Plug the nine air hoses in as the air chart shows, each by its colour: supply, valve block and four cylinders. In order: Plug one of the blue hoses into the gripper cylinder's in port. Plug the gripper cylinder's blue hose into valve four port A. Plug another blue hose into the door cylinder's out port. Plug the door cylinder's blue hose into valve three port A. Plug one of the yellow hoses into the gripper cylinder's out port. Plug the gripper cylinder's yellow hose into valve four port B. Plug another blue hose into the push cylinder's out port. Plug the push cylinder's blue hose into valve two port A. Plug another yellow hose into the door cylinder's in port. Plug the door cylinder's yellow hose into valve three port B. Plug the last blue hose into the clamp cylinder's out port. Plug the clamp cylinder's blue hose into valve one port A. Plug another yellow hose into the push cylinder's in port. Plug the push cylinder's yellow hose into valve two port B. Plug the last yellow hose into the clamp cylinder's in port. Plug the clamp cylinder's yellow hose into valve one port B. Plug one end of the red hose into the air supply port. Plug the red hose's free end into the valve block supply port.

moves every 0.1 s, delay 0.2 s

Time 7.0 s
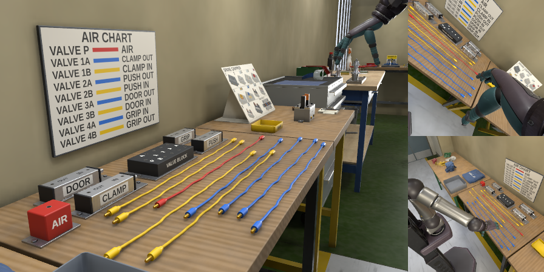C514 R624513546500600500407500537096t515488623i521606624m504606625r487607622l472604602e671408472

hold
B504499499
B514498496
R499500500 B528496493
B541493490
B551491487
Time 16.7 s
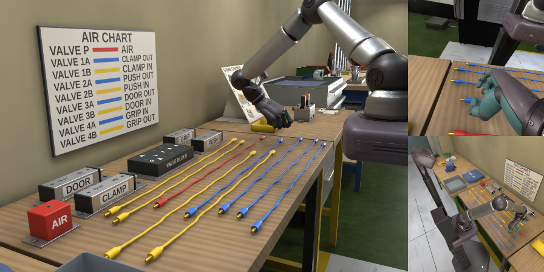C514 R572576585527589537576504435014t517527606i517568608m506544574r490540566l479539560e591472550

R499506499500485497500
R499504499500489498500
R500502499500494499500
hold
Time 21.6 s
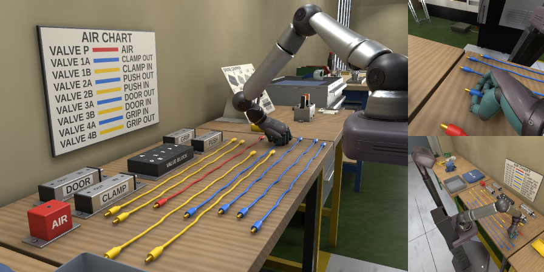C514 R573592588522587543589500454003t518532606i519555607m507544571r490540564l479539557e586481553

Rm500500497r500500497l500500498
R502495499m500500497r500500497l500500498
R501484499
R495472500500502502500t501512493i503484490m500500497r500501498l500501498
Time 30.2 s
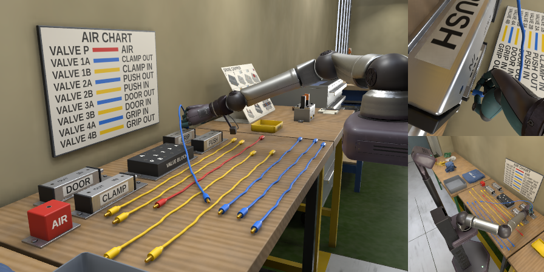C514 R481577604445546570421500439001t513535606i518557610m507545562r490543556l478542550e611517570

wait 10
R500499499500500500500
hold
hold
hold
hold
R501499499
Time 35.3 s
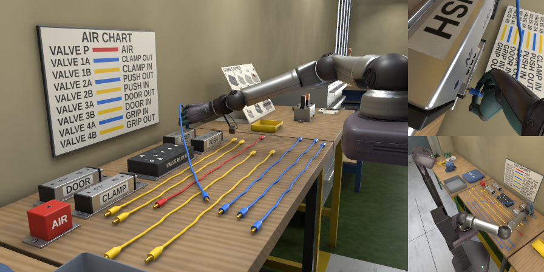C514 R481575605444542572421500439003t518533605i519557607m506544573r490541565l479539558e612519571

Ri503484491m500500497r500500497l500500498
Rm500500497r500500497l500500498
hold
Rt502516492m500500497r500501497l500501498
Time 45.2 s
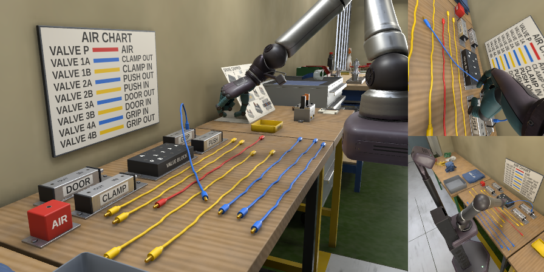C514 R520555533480596522409490461015t517526607i517568608m506544575r490540566l479539560e621449534

R470498444483504493500
R471500444483505493500
R473504444482505492500
R477511444482505492500
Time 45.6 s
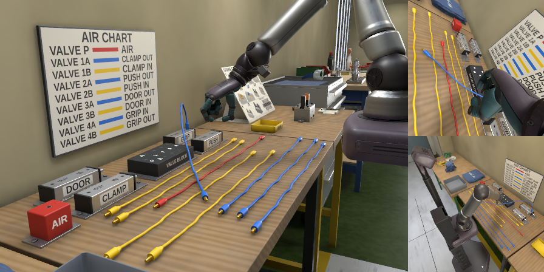C514 R509555512490599502406491467015t517526607i517568608m506544575r490540566l479539560e604445525

R483520446482504493500
R489529448483504493500
R493536450483504493500
R495539452483505493500
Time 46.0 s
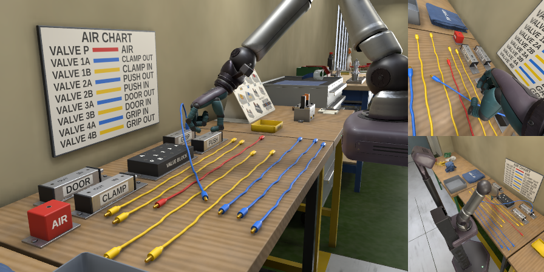C514 R501560491499598480404494474015t517526607i517568608m506544575r490540566l479539560e590448522

R497537456484504493500
R498532462486504494500
R499524471489503496500
R500517480492502497500
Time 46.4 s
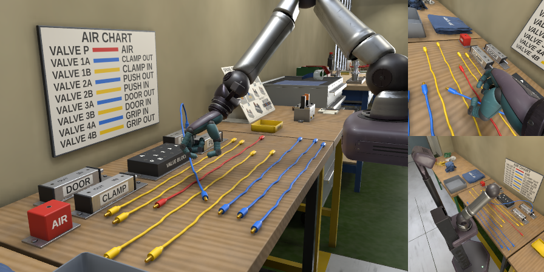C514 R499573474507592461402499480015t517526607i517568608m506544575r490540566l479539560e577461531

R500509490
hold
R501500499
hold
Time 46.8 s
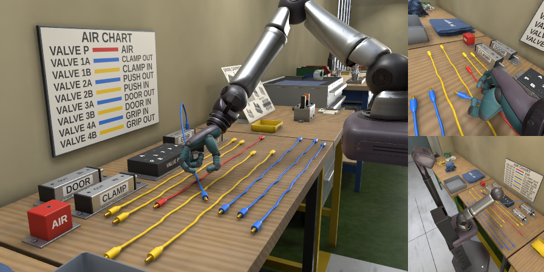C514 R499579467509588453402501482015t517526607i517568608m506544575r490540566l479539560e571472537

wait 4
R501499501
hold
hold
hold
R502504495500501500500
R503508490t501504498i501495498m501500499r500500499l500501499
R505514484499502501500t500503500i500497500m501500500r500501500
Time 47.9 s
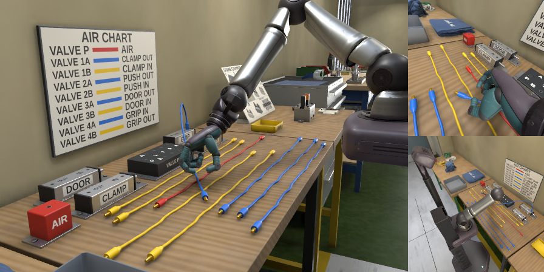C514 R499579467509588453402500482015t517526607i517568608m506544575r490540566l479539560e571473537

R506517481500502501500t501505498i501495498m500500499r500501499
R506518481500502501500t500499501i500500501m499500500r500500501l500500501
R506517484t500503499i501496499m500500499r500500499l500500499e492535514
R505516490500501500500t500498501i500501501m500500501r500500501l500499500e495532513
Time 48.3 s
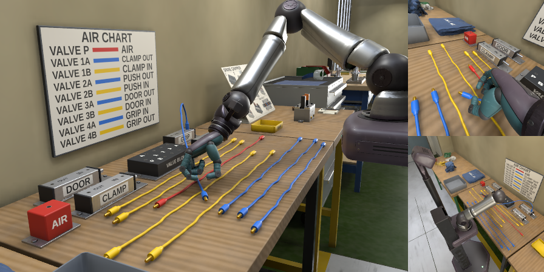C514 R500584462508587452401500484009t518530606i518564607m506544574r490541566l478540559e568480541

R504515496e497526511
R503512499t500498501m500500501e498518507
R502508500e499514505
R501505500e499507502
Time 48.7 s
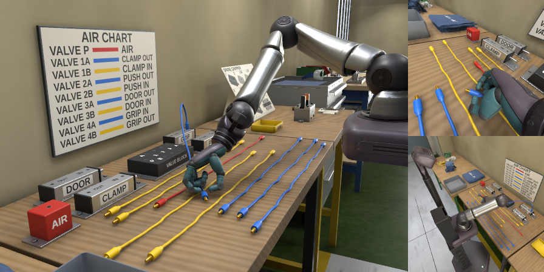C514 R501590458507588452401500485009t518530606i518564608m506544574r490540566l478539559e566491545

Re500503502
hold
Ri499501500l501501501
hold
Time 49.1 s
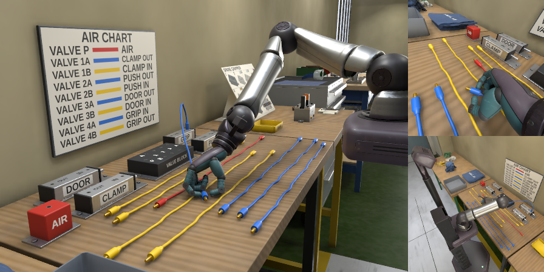C514 R501592458507588452401500485010t518529606i518564608m506544574r490540566l478539559e566494546

Rt500505500i500496500
hold
Ri501495500
Rt500502500i500499500
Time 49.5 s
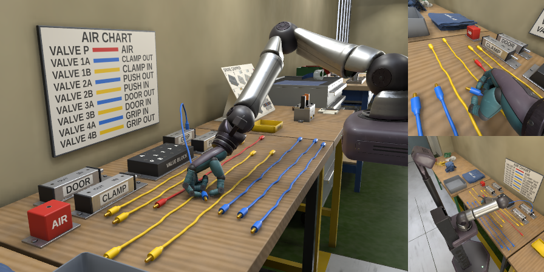C514 R501592458506588453401499485007t518531607i518564608m506544574r490540566l479539560e566494546

Ri500500499
Rt500502500
Rt500500498i500495498r500500501l500500499
Rt501506495i502489495m500500497r500500498l500500498
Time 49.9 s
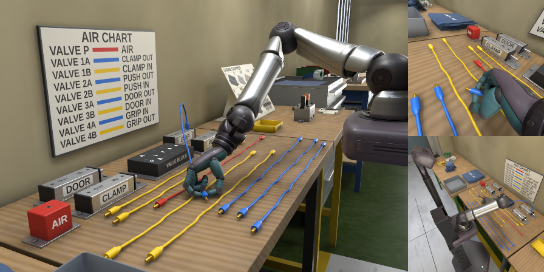C514 R501592458506588453401499485004t518534607i518563608m506544574r490540566l479539560e566495546

Rt502512492i503484492r500500497l500500497
Rt502514493i503484492m500500497r500500497
Rm500500497r500500497l501500498
Rt501515492m500500497r500500497l501500498
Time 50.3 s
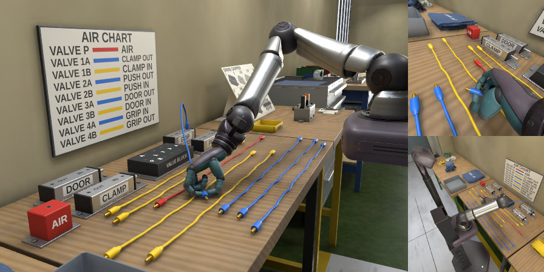C514 R501592458507588453401499485002t518535605i519560607m506544572r490540563l479540557e566495546

Ri503484491m500500497r500500497l500500498
Rm500500497r500500497l500500498
R502499501
R502489501t502516491m500500497r500501498l500501498
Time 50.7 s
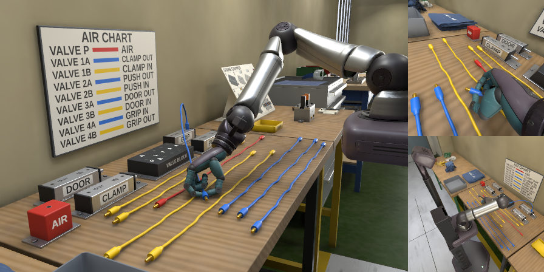C514 R501592458506588452401499485001t518536606i518560608m506544568r490540560l479540555e566495547

R501478504
R498467513504500501500t502514492i503485491m500500497r499501498l500501498
R495464523509499503500t501510495i502489494m500501498l500501498
R491468532515498505500t501507497i502492496m500501498r500501498
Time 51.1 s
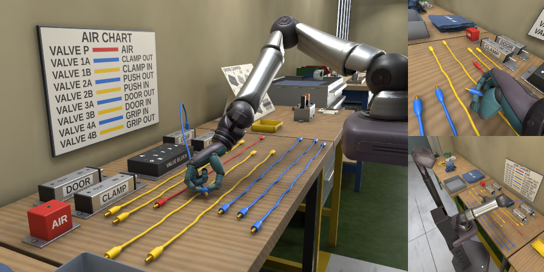C514 R501587459507588452401500486001t518535606i518559608m506544565r490541558l479541553e567490545

R489476538519497505500t501508496i502491495m500501499l500501499
R488481541521497506500t500507497i501492496r500502499
R488484542522497506500
R489485542522497507500
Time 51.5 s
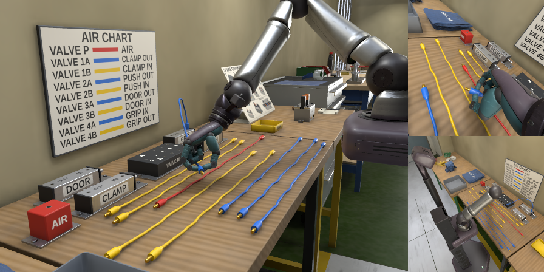C514 R498578471503595469402497483002t518535606i519559608m506545562r490542556l478542551e571468533

R488485541522497507500
R488486541522497507500t501508496i502491496
R488486541522497506500
R489487542522497506500
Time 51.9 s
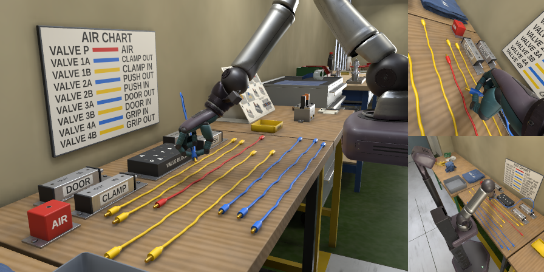C514 R492572488494600499403494478002t517535606i518559608m506545562r490543555l478542551e575454518

R489487542522497507500t501509495i501490495
R489487542522497507500i501490494
R489487542522497507500t501510495
R489487542523497507500
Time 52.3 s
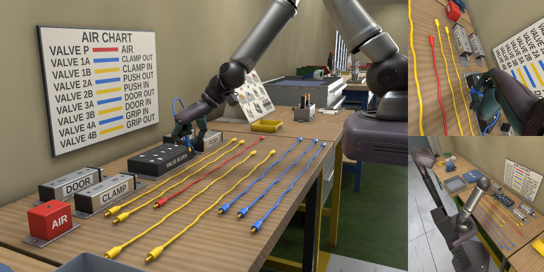C514 R488568502488597521404494473002t518535606i518559608m506545562r490543555l478542551e576451513

R489488542523497507500
R489489542522497507500e497504505
R489490542522497506500e495507508
R487494542522497506500
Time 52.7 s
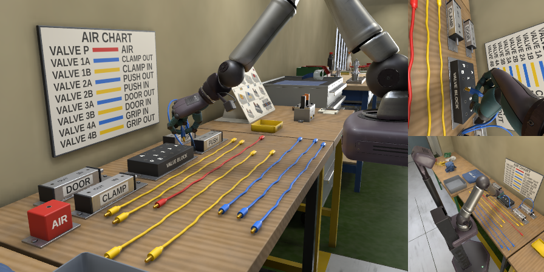C514 R483563520478584549406494467002t518535606i518559608m506545562r490543555l478542551e576451511

R485498542522497507500
R483507540522497507500
R481514537522497507500t501511494i502489494
R480520530520497506500t502512493i503488493
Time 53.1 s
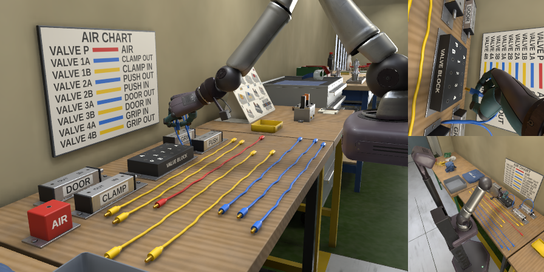C514 R478561534471569566407496463002t518535606i518559608m506545562r490543555l478542551e573454514

R482522524518497506500t502514492i503486492
R486519518514498505500t502515491i503485491
R491514512510499504500t502516490i502484489
R496507506506499502500t502512493i503488493
